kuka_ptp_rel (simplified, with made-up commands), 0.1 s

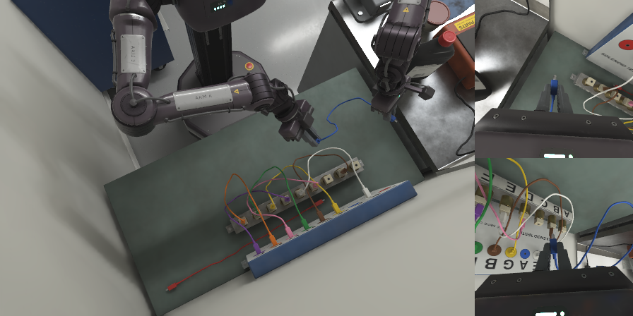R joints 92 27 -103 109 -39 -39 116, 545 64 186, 65 40 -64, -61 79 -12, 12. L joints 123 44 -127 102 -68 -4 -12, 577 281 219, 38 18 -91, 41 -91 0, 12. Torso joints 736. Base. Camera 685 -252 1143, -19 9 -98, 44 90 0

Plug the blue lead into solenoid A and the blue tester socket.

R: PTP_REL {A1 -1.28, A2 -2.82, A3 -0.97, A4 -2.78, A5 4.60, A6 -2.38, A7 -0.72}
R: GRIP(0.0)
L: PTP_REL {A1 -1.36, A2 1.50, A3 1.34, A4 -2.75, A5 0.92, A6 0.44, A7 -6.71}
L: GRIP(0.0)
